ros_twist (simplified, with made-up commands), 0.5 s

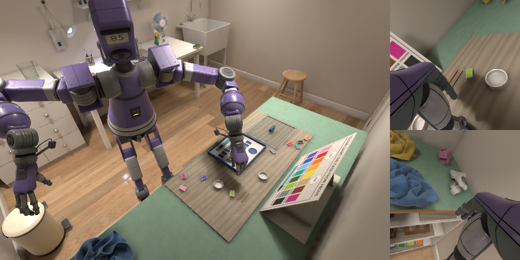R 312 -451 187, 0 0 -100, 91 -43 0, 96, tips 15 -12 123, 21 106 124, 4 106 125, -13 107 122. L 511 295 64, 0 0 -100, -96 29 0, 21, tips 15 -22 124, 15 -72 125, 6 -43 74, -10 -40 66. Base. Camera 967 -173 854, -66 37 -65, 51 86 -3

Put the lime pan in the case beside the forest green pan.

right_twist: {linear: {x: 0.000, y: 0.000, z: 0.000}, angular: {x: 0.00, y: 0.00, z: 0.00}}
right_gripper: {position: 0.096}
right_thumb: {thumb_x: 0.000, thumb_y: 0.000, thumb_z: 0.000}
right_index: {index_x: 0.000, index_y: 0.000, index_z: 0.000}
right_middle: {middle_x: 0.000, middle_y: 0.000, middle_z: 0.000}
right_ring: {ring_x: 0.000, ring_y: 0.000, ring_z: 0.000}
left_twist: {linear: {x: 0.123, y: -0.123, z: -0.008}, angular: {x: 0.00, y: 0.00, z: -0.66}}
left_gripper: {position: 0.021}
left_thumb: {thumb_x: 0.000, thumb_y: 0.000, thumb_z: 0.000}
left_index: {index_x: 0.000, index_y: 0.000, index_z: 0.000}
left_middle: {middle_x: 0.000, middle_y: 0.000, middle_z: 0.000}
left_ring: {ring_x: 0.000, ring_y: 0.000, ring_z: 0.000}
cmd_vel: {linear: {x: 0.000, y: 0.000}, angular: {z: 0.000}}
